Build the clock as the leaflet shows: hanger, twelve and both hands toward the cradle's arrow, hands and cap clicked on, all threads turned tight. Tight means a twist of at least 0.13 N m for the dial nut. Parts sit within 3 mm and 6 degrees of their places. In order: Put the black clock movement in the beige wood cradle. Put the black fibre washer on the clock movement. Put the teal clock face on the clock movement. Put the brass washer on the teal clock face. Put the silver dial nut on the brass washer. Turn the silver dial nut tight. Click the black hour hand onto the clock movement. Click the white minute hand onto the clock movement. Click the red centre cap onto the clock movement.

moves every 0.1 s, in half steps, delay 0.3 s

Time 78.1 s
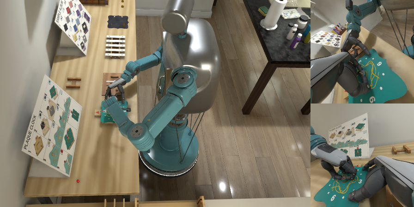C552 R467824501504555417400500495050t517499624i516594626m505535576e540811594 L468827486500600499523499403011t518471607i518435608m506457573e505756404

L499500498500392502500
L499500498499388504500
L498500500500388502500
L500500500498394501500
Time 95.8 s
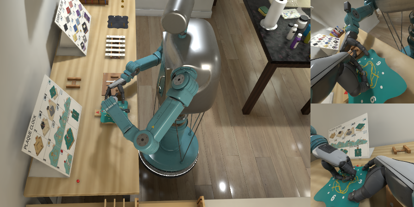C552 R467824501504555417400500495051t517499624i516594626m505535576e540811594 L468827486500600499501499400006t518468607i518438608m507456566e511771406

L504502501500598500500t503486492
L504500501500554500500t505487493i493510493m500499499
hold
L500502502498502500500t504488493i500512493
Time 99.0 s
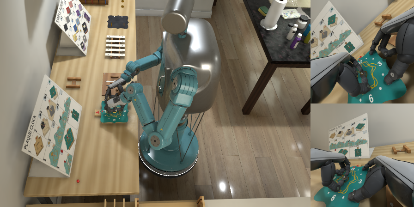C552 R467824501504555417400500495051t517499624i516595626m505535576e540811594 L469827485500600500598500517010t518471607i518435608m507457574e529803430

L498502501500556498500t501492495i502508495m500500498
L498502501500586498500t502485492i503514491m500500497
L500502500500602498500t501484492i503515491m500500497
L500502502502606499500t501483491i502516491m500500497
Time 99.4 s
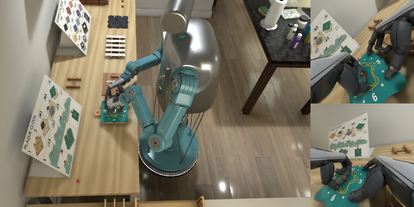C552 R467824501504555417400500495051t517499624i516595626m505535576e540811594 L468827486500600499600500497007t518469607i518438608m507457574e529800426

L500502502502604499500t501483491i502517491m500500497
L500502502502604499500m500500497
L500502502502604499500m500500497
L500502502502604499500
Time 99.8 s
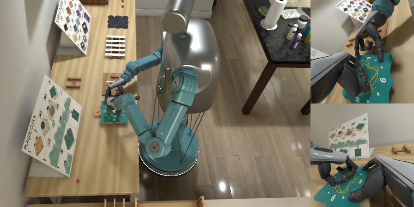C552 R467824501504555417400500495051t517499624i516594626m505535576e540811594 L468827486500600499572499430005t518468606i522439608m507457570e526787411

L501502502500604498500t502484492i499515491m500500497
L501502502500598500500t502485492m500500497
L500500502500564500500t502486493i499514492
Lm500499498
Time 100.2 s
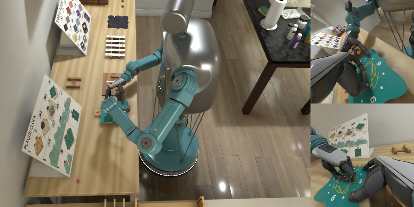C552 R467824501504555417400500495051t517499624i516594626m505535576e540811594 L468827486500600500503500400005t518468606i522439608m507457567e515778409

L500502500t501486493i503513493
Lt500487493m500499499
Li502512493m500499499
hold
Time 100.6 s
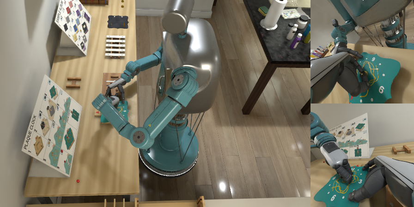C552 R467824501504555417400500495051t517499624i516595626m505535576e540811594 L468827486500600500466500406006t519468607i518439608m507456564e507777415

Lt501488493
L500502500500504500500t500494497i501506497
L500502500500512498500t500500501i501500500
L500502500500506498500t500501500i501499500
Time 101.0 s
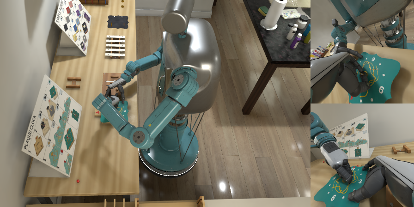C552 R467824501504555417400500495051t517499624i516595626m505535576e540811594 L468827486500600499466499406007t519468607i518439608m507455563e506778415

L500502500500488500500t500502500i501498500
L500502498500454502500t500502500i500498500
L499502498500418502500t500503500i500498500
L499500498500396500500
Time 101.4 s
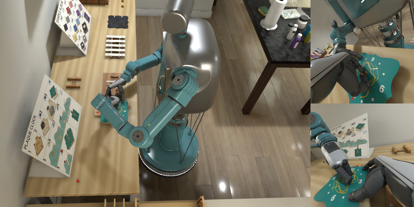C552 R467824501504555417400500495051t517499624i516594626m505535576e540811594 L468827486501600500464500407008t519469607i519438608m507455562e506778416

L500500498500392500500t500501500i500498500m500501501e563516470
L500500500501392502500e565540493
L500500500501390502500t499499500i499499500m500501502
L500500498500388502500i499500500m500501506
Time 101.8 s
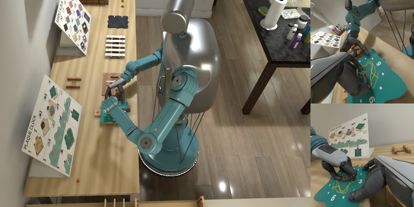C552 R467824501504555417400500495051t517499624i516595626m505535576e540811594 L468827486501600499524498403012t519472607i519435608m507455562e515778409

L499500498500386502500m500501507
L499500498500384502500m500501507
L500500498498386501500m500500505
L502500500498406500500t499500500m500499504
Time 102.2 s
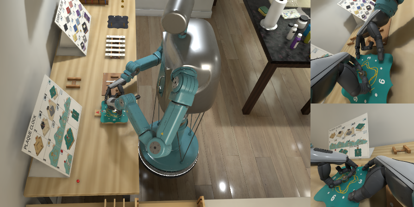C552 R467824501504555417400500495051t517499624i516595626m505535576e540811594 L468827486501600500587499451011t518472607i518434608m507457567e527788411

L502500500498450500500
hold
L500502500
hold
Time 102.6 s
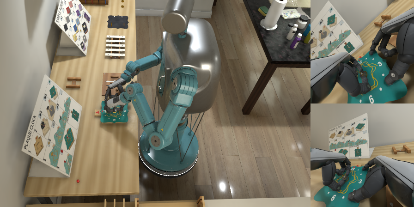C552 R467824501504555417400500495051t517499624i516595626m505535576e540811594 L468827486500600501598500521011t518472607i518434608m507457573e530803431

hold
L500500500498508500500t500498500i500503500
L500500500498514500500t500495500i500505500
L500500500500514500500i500506500
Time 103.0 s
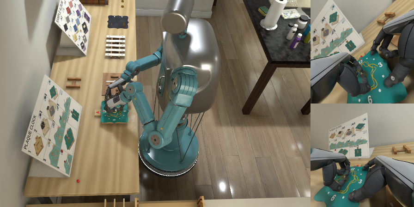C552 R467824501504555417400500495051t517499624i516595626m505535576e540811594 L468827485500600500597500523011t517472607i518434608m507456574e530804433

L500502500500516500500t500498499i500501499
L500502500500534498500t500495497i501507496m500500499
L498502500500556498500t501489493i503513492m500500497
L498500500502566500500t502484491i504517490
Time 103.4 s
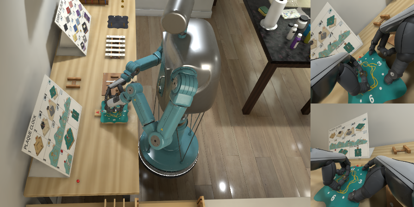C552 R467824501504555417400500495051t517499624i516595626m505535576e540811594 L468827485500600499599500514008t518469607i518437609m507456574e530803431

L498500500502570500500m500500497
L498500500502570499500t501483491i504517490m500500497
L500500500500568498500m500500497
L500500502500568500500m500500497
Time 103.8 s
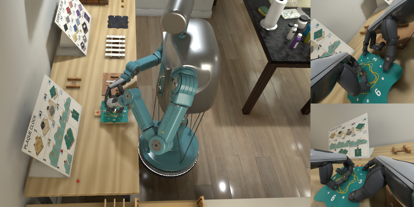C552 R467824501504555417400500495051t517499624i516595626m505535576e540811594 L468827485500600499597500474007t518468606i518437608m507456571e530797421

L500500502502568499500i504518490m500500497
L500500502502568499500
L500500502500568498500m500500497
L500500502500568500500
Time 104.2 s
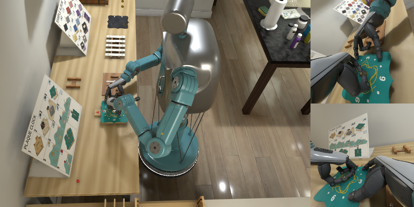C552 R467824501504555417400500495051t517499624i516594626m505535576e540811594 L468827486500600499571499430007t519468606i518437608m507456568e526788410

L500500500500568500500
L502500500500570498500m500499498
L501500502500570498500
L501500502500568500500
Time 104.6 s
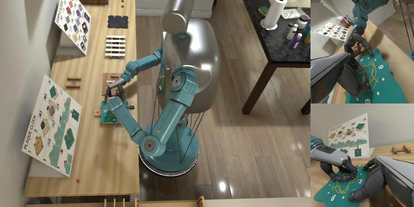C552 R467824501504555417400500495051t517499624i516594626m505535576e540811594 L468827486500600499528499404007t519468606i518438608m507456565e519781408

L502500500500564500500
L502500500500540500500
L502500500500516500500
hold
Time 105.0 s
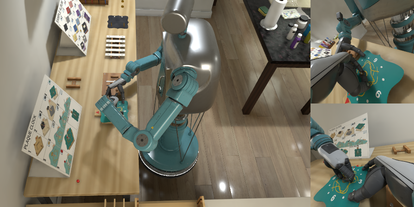C552 R467824501504555417400500495051t517499624i516594626m505535576e540811594 L468827486500600500478500402007t519468606i518438608m507455563e510779413

L502500500498500500500
hold
hold
L502500499500526500500
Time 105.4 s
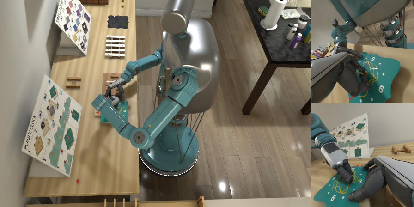C552 R467824501504555417400500495051t517499624i517594626m505535576e540811594 L468827486500600500466500406007t519468606i518438608m507455563e507779416

L504500501500554500500
L504502501500566500500
L502500500500568500500
L502500499498570500500
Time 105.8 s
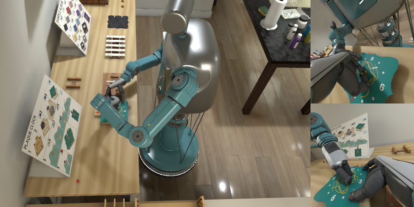C552 R467824501504555417400500495051t518499624i517594626m505535576e540811594 L468827486500600500454500411006t519468606i518438608m507455563e505779417

L502500499498564500500
L502500499498540500500
Lt499484491i504517488
hold
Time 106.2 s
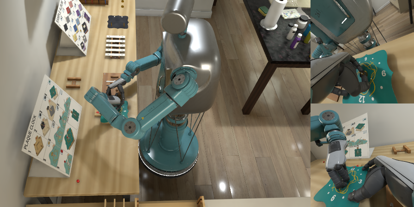C552 R467824501504555417400500495051t518499624i517594626m505535576e540811594 L468827486501600500417501445006t520468606i518438609m507455563e497777427

L502502500500500502500
hold
hold
L500500498500514500500
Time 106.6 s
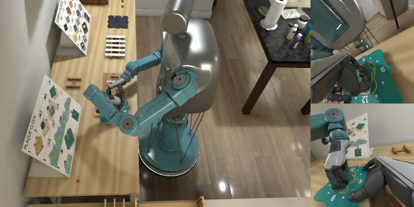C552 R467824501504555417400500495051t518499624i517594626m505535576e540811594 L468827486501600500411501455007t520468607i518439608m507455563e494776430

L500500498500528500500
L502502500500532500500e480482516
L502502500500532500500e476472515
L500502500500534500500e478472515
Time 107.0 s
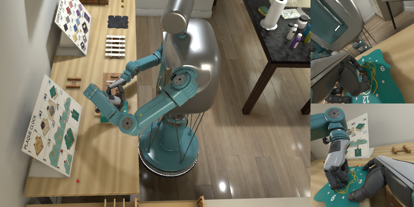C552 R467824501504555417400500495051t518499624i517594626m505535576e540811594 L468827486501600500408501461007t520468607i518439608m507455563e493776431

L500500500500532500500e480476516
L500500500498520500500t497483491i504517489
hold
hold
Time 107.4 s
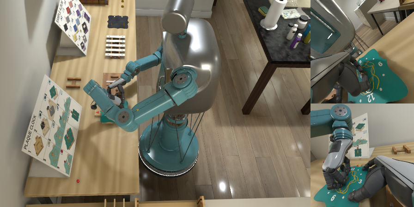C552 R467824501504555417400500495051t518499624i517595626m505535576e540811594 L468827486500600500401500485007t521468607i518439608m507455563e489771434

L500502498500510500500e493488502
L502502499502518500500e488478505
L502502500500522500500
L500502500500520498500e489486512
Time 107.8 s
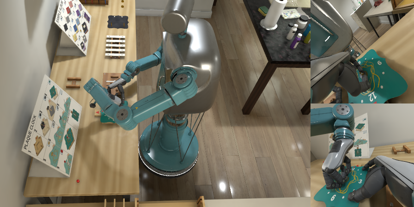C552 R467824501504555417400500495051t518499624i517595626m505535576e540811594 L468827486500600499400500491007t520468607i518439608m507455563e487769436

L500502500500514498500
hold
hold
L500502500500494500500t498487494i503513492
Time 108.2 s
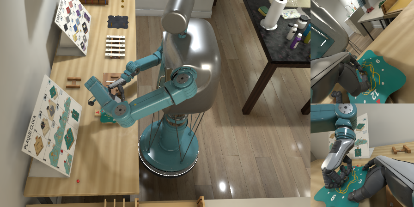C552 R467824501504555417400500495051t518499624i517595626m505535576e540811594 L469827486501600499400501505007t520468607i518439608m507455563e485766437

L500500500500486500500t499496498i501505498
Lt500501500i500499500
Lt500502500
L500498500500500500500t500502500i499498500
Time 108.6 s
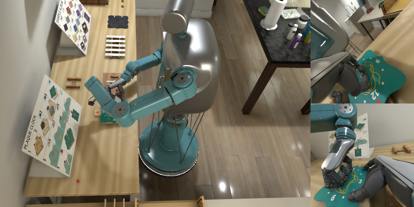C552 R467824501504555417400500495051t518499624i517595626m505535576e540811594 L469827486500600499400500502007t520468607i518439608m507455563e485765437

L500496500t500503500i500497500
Li500497500
Lm500500502
Lt499500500m500501505
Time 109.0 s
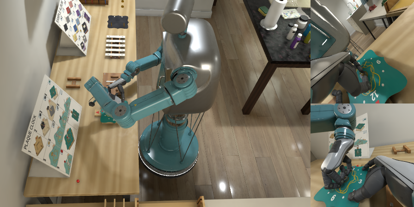C552 R467824501504555417400500495051t518499624i517595626m505535576e540811594 L469827486500600499400500499010t520471607i518437608m507455563e485765437

Lt498499500m500502507
R500504502t498503500i499498500m501509499 L500496500m500501507
R501484506504496499500i499499500 L499478498498496500500t498500500m499500506
R498464516510488502500t498507501i499494501m501506498 L499460494497490497500
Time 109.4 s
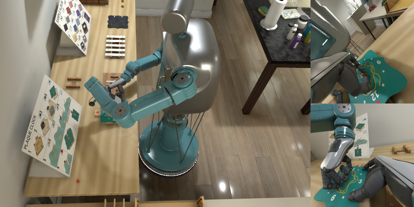C552 R467824501504555417400500495051t518499624i516595626m505535576e540811594 L469826486500600499400500499012t520472607i518434608m507456566e485765436

R495466538521472507500t499507501i499494501m500500497 L499466494494472492500m500500503
R494486560532456512500m500500497 L498482491488452489500
R490496574536448513500t500496499i500504499m500501501 L496494491486442488500m500500501e509498480
R492498576538444513500t500499499i500502499m500501501 L497496489486440488500e511496474
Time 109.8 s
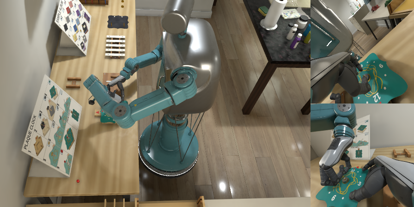C552 R467820504509560420401499488048t516504625i516591626m506543574e537811596 L469821485502600498400502493012t518472607i518434608m506456573e485764435

R492498574537444515500t500502500i500499500m500501498 L499496485486438488500
R492500574537444515500t500498500i500501500m500500501 L499498485488438491500
R494500575532446522500i500501500 L499498485487438493500
R498500576526446529500 L497498485487438495500
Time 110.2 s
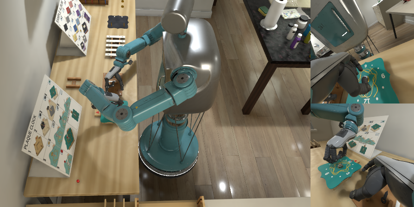C552 R466820520527580447412497452048t516504625i515591626m506543573e517798615 L469819483513599491413507452012t518472607i518434608m506457574e487763431

R500500576523446532500i500500499 L499498485489438495500
R500500574521446534500 L499500485491438496500e535492449
R500502574520446536500 L500500484492438498500
R501504572521448534500 L500498484492438498500
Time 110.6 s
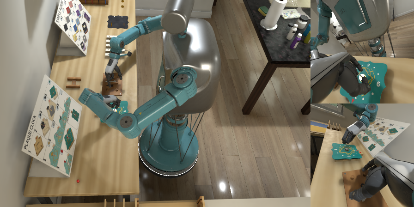C552 R465820537525594477439497421050t516503625i515591626m506543574e508786626 L469818480523597490444504417012t518472607i518434608m506457574e492763422

R501510556517460525500 L500496484494438499500
R500516533511474515500 L500498484496438499500
R500512516504488507500 L500498482500438502500
L503498480505440505500
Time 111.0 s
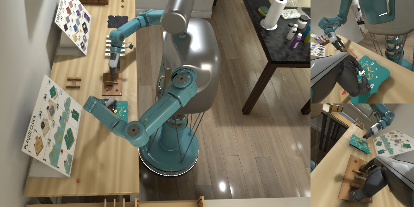C552 R465821554505600498473499404050t516502625i515591625m506543574e509777634 L469818477528596495488499401012t518472607i518434608m506457574e500762411

L505496481510442511500e572478448
L505498481515442516500e575476452
L505500481519440517500e578476457
L504500483519442517500
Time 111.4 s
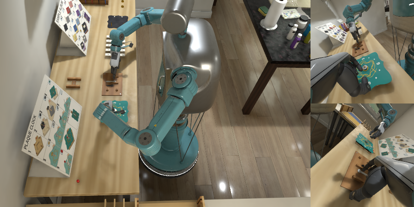C552 R464823557500600500481501402050t516502625i515591625m506543574e510775636 L469818473525596509533500405012t518472607i518434608m506457574e512760400

L506498485517450514500
L505498487518458513500
L505498489516460510500e547504491
L504500491515464508500e547516495
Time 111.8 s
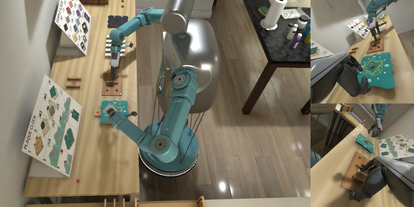C552 R464823557501600501481501402050t516502625i515591625m506543574e510775636 L469817470505596527568517429012t518472607i518434608m506457574e529754391

L504500493515468508500e546524499
L502500492513468507500e545526501
L502502492513468507500
L502502490515464508500
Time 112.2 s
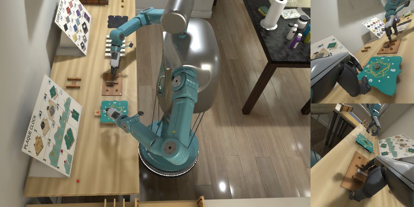C552 R464823557501600501481501402050t516502625i515591625m506543574e510775636 L470817468489592537583529453012t518472607i518434608m506457574e539754388

L505502489517462508500
L505500489517458508500
L503500488520450509500
L505500487525442508500
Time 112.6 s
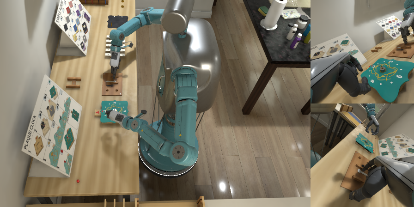C552 R464823557501600501481501402050t516502625i515591625m506543574e510775636 L470817467475587543590537478012t518472607i518434608m506457574e549761390

L506502485527440507500e600598594
L505506487525444506500e584586605
L504512493517458504500
L503512497512474503500
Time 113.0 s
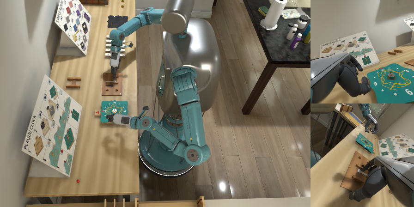C552 R464823557501600501481501402050t516502625i515591625m506543574e510775636 L470816464453577543588543519012t518472607i518434608m506457574e567778400

L500508498506488501500
hold
hold
R500502500
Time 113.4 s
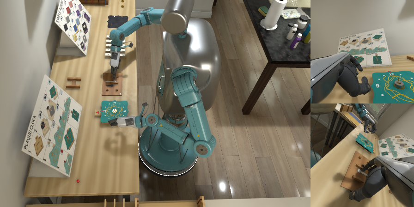C552 R464823557501600501481501402050t516502625i515591625m506543574e510775636 L470817462440571537578541547012t518472607i518434608m506457574e581792418

R499510498
R497518495500498502500
R499522498
R500520500
R500514500
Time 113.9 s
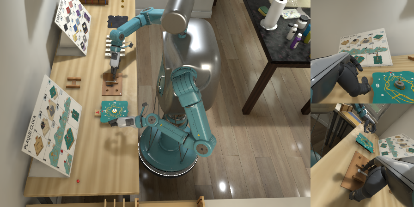C552 R464824557501600501481501402050t516502625i515591625m506543574e510776636 L470818462440571537578541548012t518472607i518434608m506457574e581792419

R498508500
R493504504
R485504511 L500502500
R480504514
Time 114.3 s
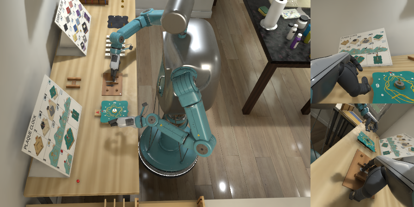C552 R464828556500600500482500402050t516502625i515591625m506543574e511777635 L470818462440571537578541548012t518472607i518434608m506457574e581792419

R480504514i500499501
R482504514
R482504516
R482504516i499497501
